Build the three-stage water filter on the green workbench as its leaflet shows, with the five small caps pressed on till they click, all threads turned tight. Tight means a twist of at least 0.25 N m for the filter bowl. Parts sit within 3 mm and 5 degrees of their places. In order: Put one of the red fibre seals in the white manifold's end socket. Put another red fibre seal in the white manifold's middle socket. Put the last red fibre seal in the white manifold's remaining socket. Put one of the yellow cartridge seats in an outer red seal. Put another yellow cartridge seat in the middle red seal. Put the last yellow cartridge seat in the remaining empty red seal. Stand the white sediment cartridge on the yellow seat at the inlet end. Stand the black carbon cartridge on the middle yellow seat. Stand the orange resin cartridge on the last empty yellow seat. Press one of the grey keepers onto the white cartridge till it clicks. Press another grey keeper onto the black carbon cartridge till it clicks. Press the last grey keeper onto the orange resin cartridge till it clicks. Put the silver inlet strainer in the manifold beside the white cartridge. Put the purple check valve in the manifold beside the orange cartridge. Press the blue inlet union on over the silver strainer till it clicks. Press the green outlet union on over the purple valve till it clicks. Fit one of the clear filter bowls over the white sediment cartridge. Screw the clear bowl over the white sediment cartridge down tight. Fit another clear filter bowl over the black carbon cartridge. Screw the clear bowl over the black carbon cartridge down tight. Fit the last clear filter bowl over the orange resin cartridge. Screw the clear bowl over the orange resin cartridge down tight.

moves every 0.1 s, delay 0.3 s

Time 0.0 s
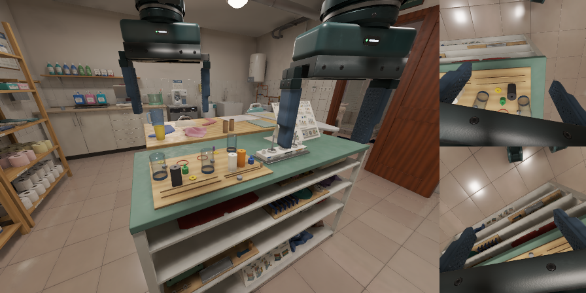C521 R539519301500600499401500484110e601491272 L480510323500600500401501484110e438482266 E491521

hold
R500499500 L500499500
R500495500e500495500 L500495500e500495500
R500490500e500489500 L500490500e500489500
R500485500e500484500 L500485500e499484500
R500481500e500481500 L500481500e499481500
R500477500e500479500 L500477500e501479500
R500474500e498478500 L500474500e503479501
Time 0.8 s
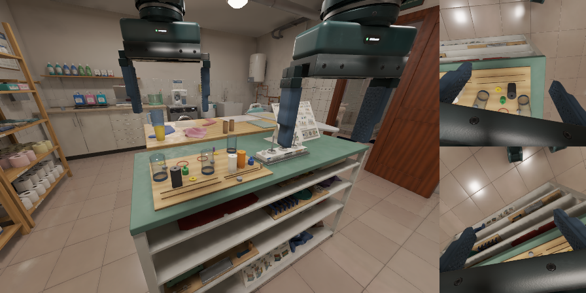C522 R539518301500600499401500484110e601491272 L480510323500600500401500484110e438482266 E491521

R500475500e498478500 L500474500e502480501
R500477500e499479500 L500478500e501479500
R500479500e500479500 L500480500e500479500
R500480500e500479500 L500479500e500479500
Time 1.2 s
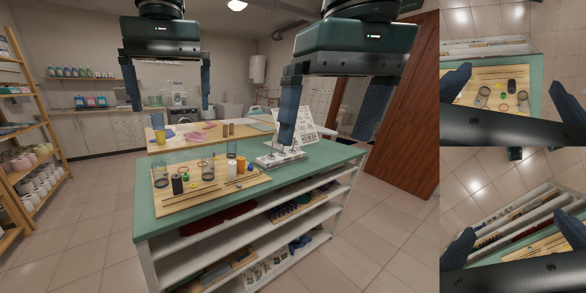C521 R539517301500600499401500484110e601491272 L479509323500600500401501484110e439482266 E491521

R500481500e500479500 L500480500e499479500
R500480500e500479500 L500480500e500479500
R500480500e500480500 L500480500e500479500
R500479500e500480500 L500479500e500479500
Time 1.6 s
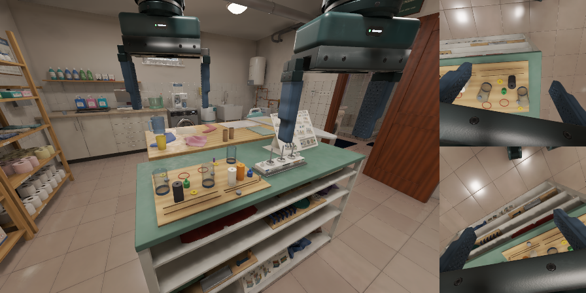C521 R539517301500600499401500484110e601491272 L480508323500600500401501484110e439482266 E491521

R500480500e500480500 L500480500e500479500
R500479500e500479500 L500479500e500479500
R500478500e500479500 L500479500e500479500
R500479500e500479500 L500480500e500479500
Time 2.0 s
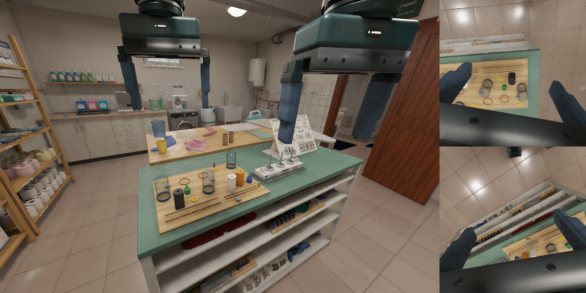C521 R539517301500600499401500484110e601490272 L479508323500600500401501484110e439481266 E491521

R500480500e500480500 L500480500e500480500
R500480500e500480500 L500480500e500480500
R500480500e500480500 L500480500e500480500
R500481500e501480500 L500481500e499480500
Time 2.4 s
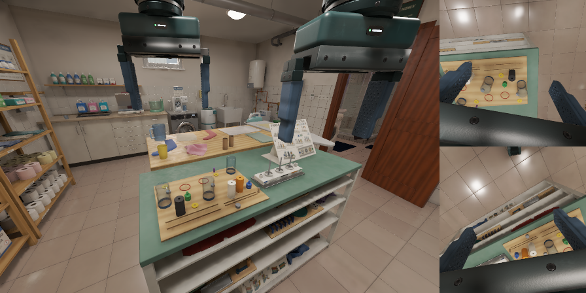C521 R539517301500600499401500484110e601491272 L479508323500600500401500484110e439482266 E491521

R500480500e500480500 L500480500e500479500
R500480500e500479500 L500479500e500479500
R500480500e500479500 L500479500e500479500
R500481500e501480500 L500481500e499479500
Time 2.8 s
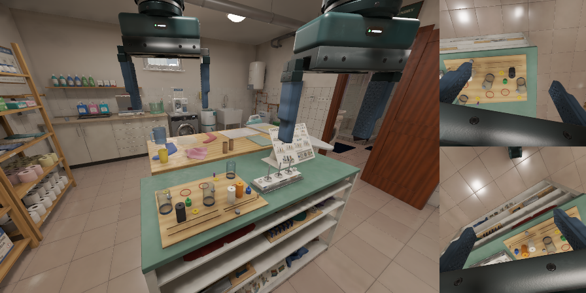C521 R539517301500600499401500484110e601490272 L479509323500600500401500484110e439481266 E491521

R500484500e502481500 L500485500e497479499
R500489500e502484500 L500489500e497483499
R500493500e501491500 L500493500e499490500
R500497500
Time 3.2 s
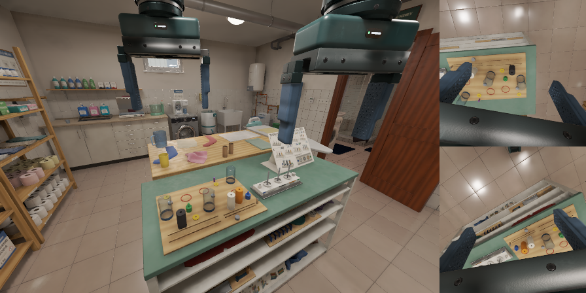C521 R539517301500600499401500484110e601491272 L479509323500600500401500484110e439482266 E491521

hold
hold
hold
B503499504
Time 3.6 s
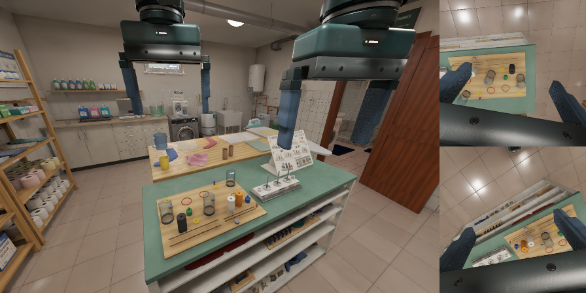C521 R539519301500600499401500484110e601492272 L479510323500600500401500484110e438482266 E491521

B512495517
B526489535
B538484551
B545482558
B544483557
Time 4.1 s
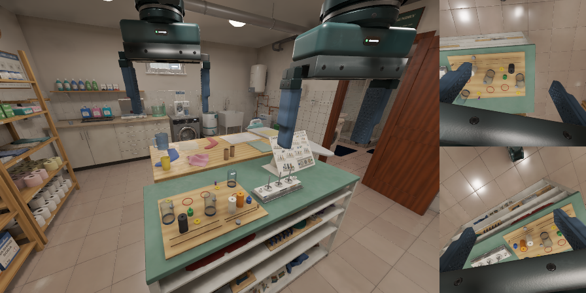C521 R539519301500600500401500484110e601492273 L480510323500600501401501484110e438482267 E491521

B536486548
B523491532
B510496515
B507495513
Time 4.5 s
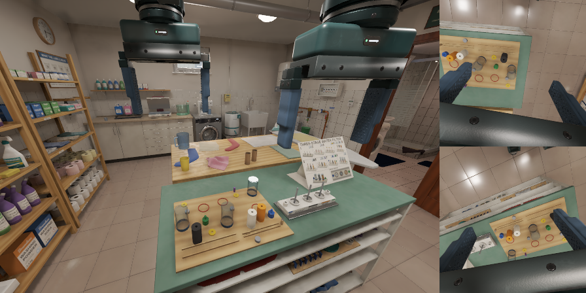C522 R539519301500600499401500484110e601491272 L479510323500600500401500484110e438482265 E491521

B515487526
B527479543
B535474555
B537473558
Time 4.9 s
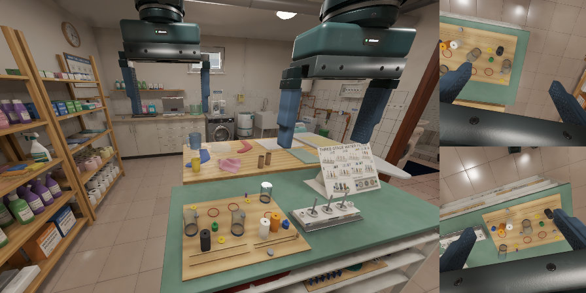C521 R539519301500600499401500484110e601491273 L479510323501600500401501484110e438482266 E491521

B534475554
B526481542
B515489525
hold
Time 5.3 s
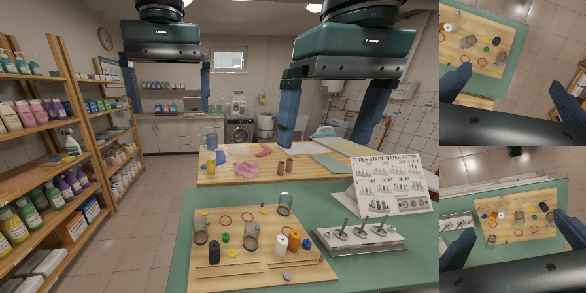C522 R539519301500600499401500484110e601491275 L479510323500600500401500484110e438482266 E491521

hold
hold
hold
hold
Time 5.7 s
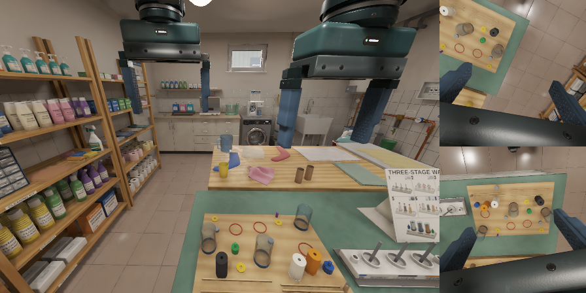C522 R539519301500600499401500484110e601491272 L479510323500600500401500484110e438482265 E491521

hold
hold
hold
hold
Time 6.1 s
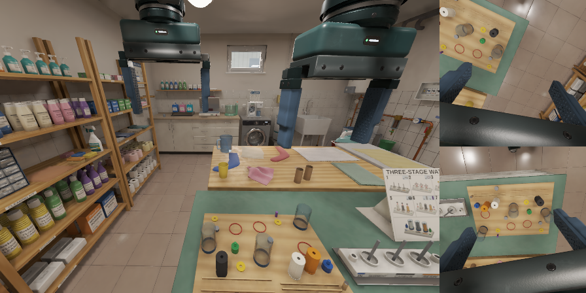C522 R539519301500600499401500484110e601491272 L480510323500600500401500484110e438482266 E491521

hold
E493507
E471528
E441556
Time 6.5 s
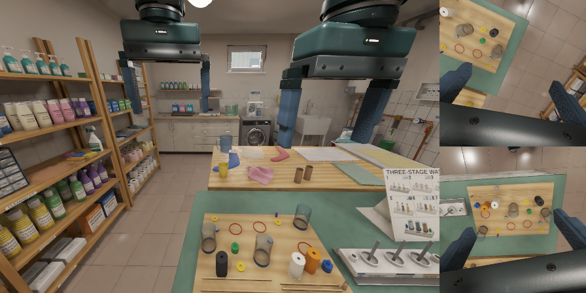C521 R539519301500600499401500484110e601491272 L479510323500600500401501484110e438482266 E491521

E417579
E411585
E428569
hold
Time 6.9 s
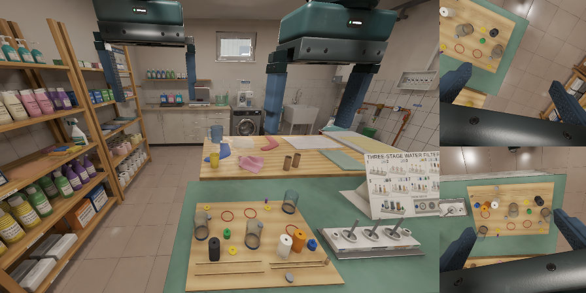C527 R532517305500600499403500475110e597489282 L470508321500600500403501475110e435480260 E485527

hold
hold
hold
hold
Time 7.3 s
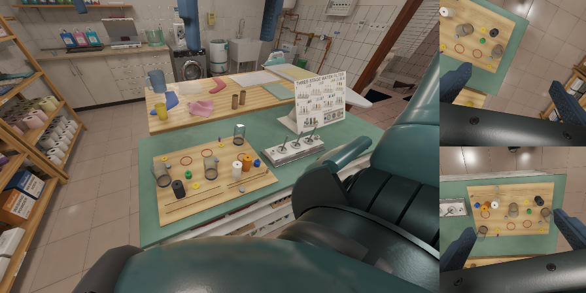C545 R506510313500600499416500445110e575483312 L443502308500600501416500445110e428474239 E467545

hold
hold
R498509506499505500463
R496520512499510499500
R495529518498515498500
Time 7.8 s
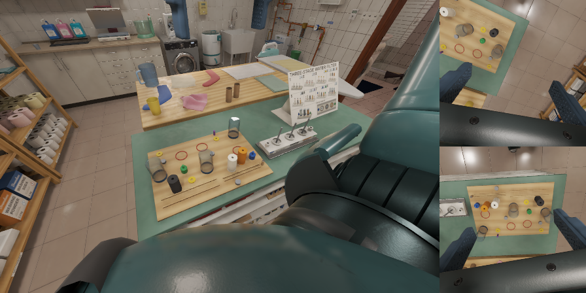C546 R504510313500600499418500443110e573483314 L441502307500600501418501443110e428473238 E466546

R493533521497518499500e499507509
R493535522497519499500e499508509
R493535522497519499500e497513514
R492535521497519500500e497517518
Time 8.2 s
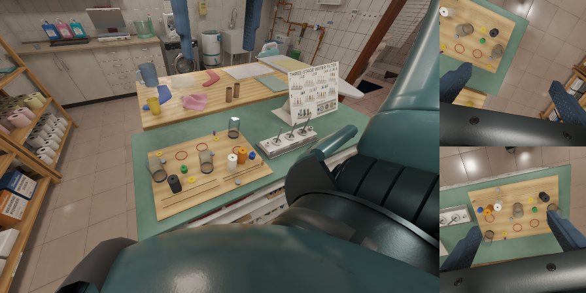C546 R503519319502600497409500458088e573485317 L441502307500600501418501443110e428473238 E466546

R492536522497519500500
R492536522497519500500
R492535522497519500500
R492535522497519501500e496517514
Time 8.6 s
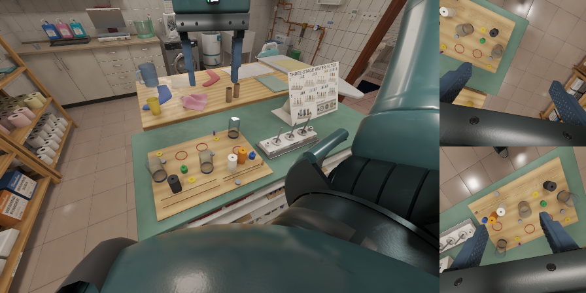C546 R499535328501600491401500486073e571490322 L441502307500600501418500443110e428474238 E466546

R492535522497519501500e496519514
R492535522497519501500
R491535522498519501500e495518513
R491535522498519502500e496521514
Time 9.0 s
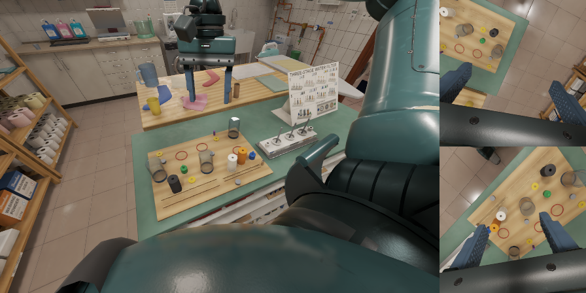C546 R495552339498599486402500518073e569498330 L441501307500600501418501443110e428473238 E466546

R491535522497519502500
R491535522497519502500
R491535522498518502500e495523511
R491535522498518502500e495523510
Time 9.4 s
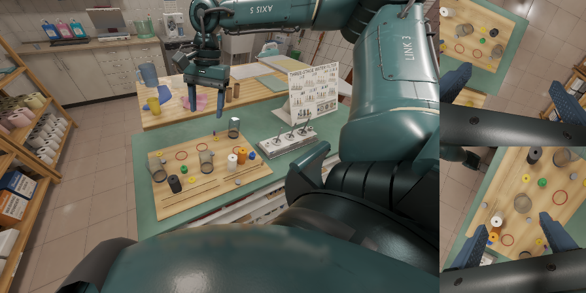C546 R492565347492598483409500542073e567505334 L441502307500600501418500443110e428474238 E466546

R491536523498519503500e494518508
R491535523498519503500
R491535523498519503500
R491535523499519503500
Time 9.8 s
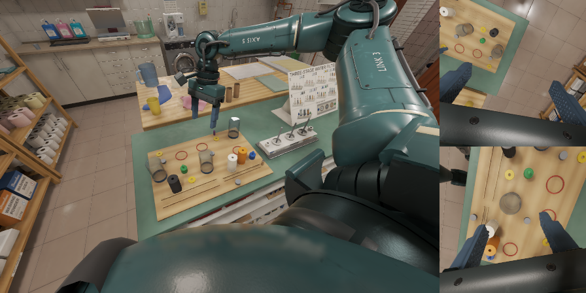C546 R488580357485597482424501565073e565513339 L441501307500600501418501443110e428473238 E466546

R491535523499519503500e493523507
R490535523499519504500
R490535523499519504500
R491535523499519504500
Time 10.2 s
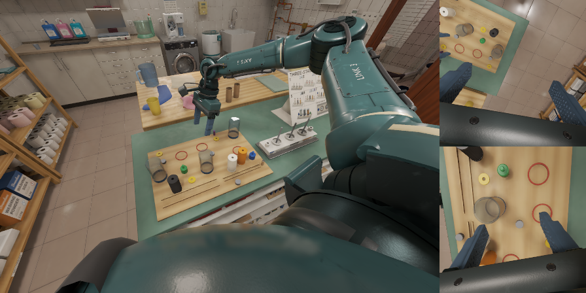C546 R484596367477596485446500584073e561521342 L441502307500600501418500443110e428473238 E466546

R491536523500518503500
R491539523500516503500
R491539521500512502500
R494533516500507502500
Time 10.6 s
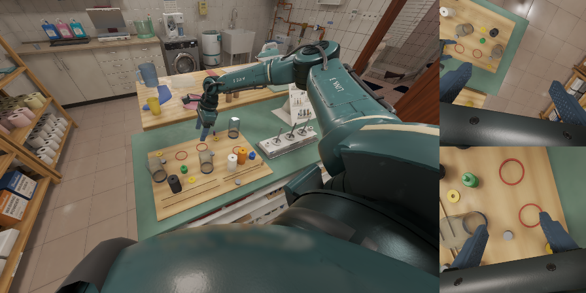C546 R481611377469594490472501596073e557530344 L441502307500600501418500443110e428473238 E466546

R496524509501504501500
R499513504
R499504501
hold
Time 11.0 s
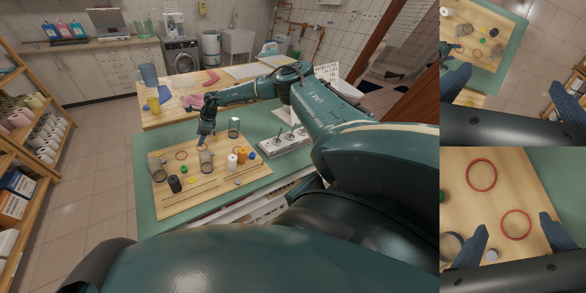C546 R478627385465594495487501599073e549541345 L441502307500600501418501443110e428473238 E466546

hold
R502508498500500501500
R504517497
R503520497
R501516499
